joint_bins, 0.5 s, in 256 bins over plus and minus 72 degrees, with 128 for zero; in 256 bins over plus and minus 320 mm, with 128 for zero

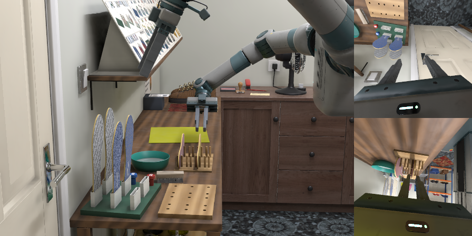R joints 76 72 -112 74 161 -71 60, 507 -443 921, 1 86 -51, -100 1 0, 19. L joints 136 46 -121 111 97 -72 -110, 635 279 1259, 43 4 -90, -18 98 -4, 81. Torso joints 781. Base. Camera 440 1682 1446, 8 -97 -22, -100 -8 -1

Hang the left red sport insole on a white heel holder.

114 127 143 133 123 135 132 37 128 128 128 128 128 128 128 161 128 128 128 128
